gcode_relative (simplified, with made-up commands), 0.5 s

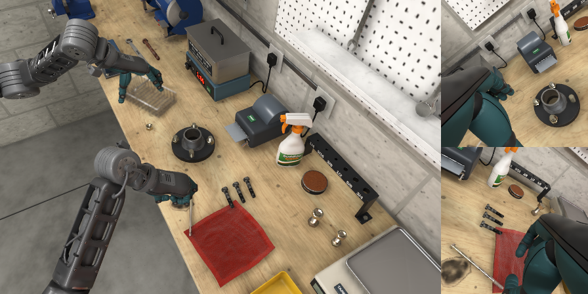R 621 -268 143, -2 -1 -100, 95 -30 -2, 17, tips 17 23 107, 17 67 108, 6 44 74, -10 40 66. L 656 42 249, 0 0 -100, -100 0 0, 96, tips 15 12 123, 21 -106 124, 4 -106 125, -13 -107 122. Base. Camera 522 -674 865, 31 55 -78, 88 -48 1

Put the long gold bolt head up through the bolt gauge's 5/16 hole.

T1 G91 G1 X48.5 Y58.6 Z-69.4 A-0.3 B0.0 C-7.5 S13.5
T1 M100 (thumb) 0.1 3.6 -1.0
T1 M100 (index) 0.4 0.5 -0.7
T1 M100 (middle) 0.1 0.1 0.2
T1 M100 (ring) 0.0 1.0 -1.0
